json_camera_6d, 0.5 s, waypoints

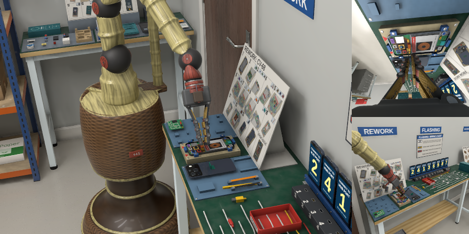R 95 77 1753, 17 99 -4, 98 -16 11, 7. Base. Camera 1782, -7 -88 -48
{"arm": {"position": [0.095, 0.077, 1.753], "rotation": [-0.102, 0.057, 0.993, 0.981, -0.161, 0.110], "gripper": 0.007}, "base": [0.000, 0.000, 0.000]}

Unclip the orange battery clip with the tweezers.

{"arm": {"position": [0.092, 0.062, 1.760], "rotation": [-0.099, 0.060, 0.993, 0.980, -0.167, 0.107], "gripper": 0.007}, "base": [0.000, 0.000, 0.000]}
